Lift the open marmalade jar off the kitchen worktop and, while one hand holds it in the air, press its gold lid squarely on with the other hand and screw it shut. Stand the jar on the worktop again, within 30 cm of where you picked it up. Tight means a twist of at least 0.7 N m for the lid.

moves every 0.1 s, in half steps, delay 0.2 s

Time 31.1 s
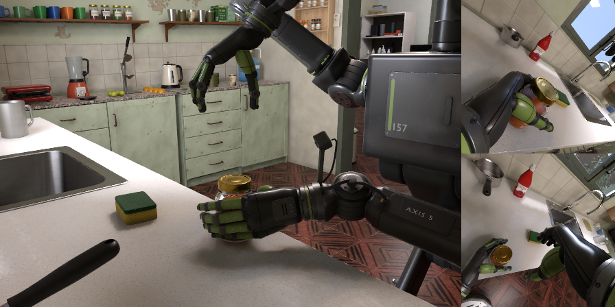C515 R499525430501600502401501490079t515500625i521593626m504593626r488594622l473593608e515476508 L497569421427521565567502574089t515507624i521402625m504403625r487403622l472403606e611574368

Lt499500500i500499500m500498500r501497500l500497499
L507496496t500510498i500494500m500491500r501490500l500492496
L516496488t500511497
L531496475t501507498i500494499e528490474
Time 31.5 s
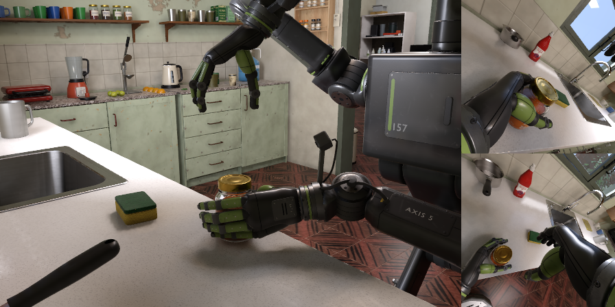C515 R499525430501600502401501490079t515500625i521593626m504593626r488594622l473593608e515476508 L497568421427521565567503574092t515507624i521400625m504399625r488399622l472400605e611575368

L545492462t500501500e545486462
L557486451e557480457
L564478447e566474454
L562468448e566466456
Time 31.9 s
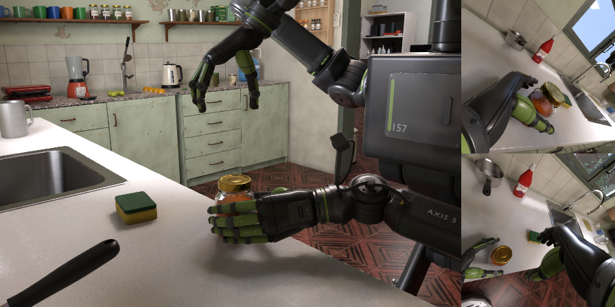C515 R499525430501600502401501490079t515500625i521593626m504593626r488594622l473593608e516476508 L506567413427521565566503575096t515513623i521394624m504394625r488393622l472395602e620572360

L554458452e556458459
L543456464
L530462475
L516472486
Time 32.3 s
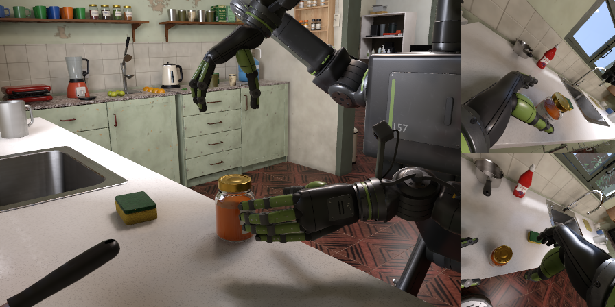C515 R499525430501600502401501490079t515500625i521593626m504593626r488594622l473593608e515476508 L517560403427521565567503574096t515512623i521394624m504394625r488393622l472395602e633564352

hold
hold
L501498502
hold
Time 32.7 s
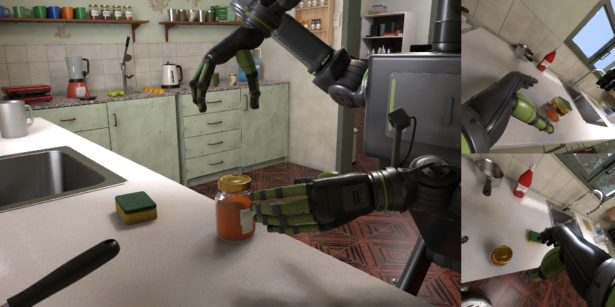C515 R499525430501600502401501490079t515500625i521593626m504593626r488594622l473593608e516476508 L519556401427521565567503574096t515512623i521394624m504394625r488393622l472395602e635561350

hold
hold
hold
hold
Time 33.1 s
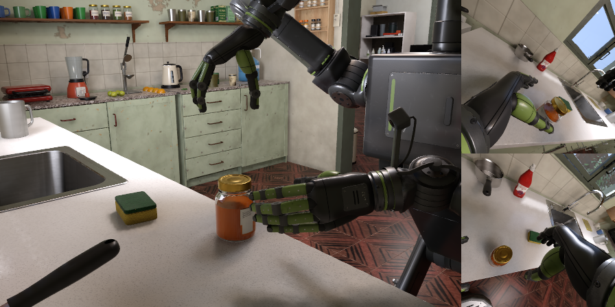C515 R499525430501600502401501490079t515500625i521593626m504593626r488594622l473593608e516476508 L519556401427521565567503574096t515512623i521394624m504394625r488393622l472395602e635561350

hold
hold
hold
hold
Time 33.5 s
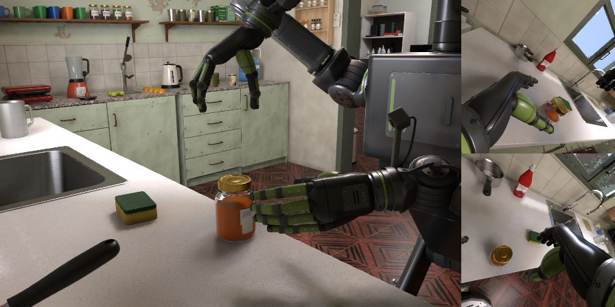C515 R499525430501600502401501490079t515500625i521593626m504593626r488594622l473593608e516476508 L519556401427521565567503574096t515512623i521394624m504394625r488393622l472395602e635561350

done
